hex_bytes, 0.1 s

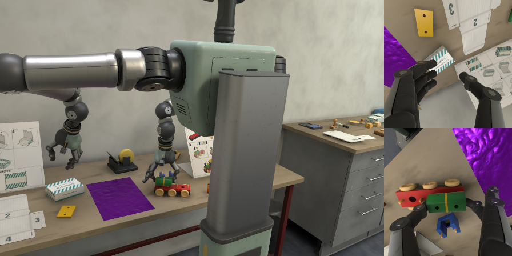R -85 598 1217, -1 100 2, -100 -1 0, 66, tips 0 -45 145, 23 83 144, 0 38 146, -23 79 144. L -470 472 1068, -36 90 23, -93 -34 -15, 45, tips 0 32 144, 23 -31 146, 0 -30 146, -23 -30 146. Base. Camera 669, 2 28 96, 100 -7 0

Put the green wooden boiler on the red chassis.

808802810800800800996800800800800800800800800800800800800800800800800800800A3C800800800800800800800800800800800800800800800
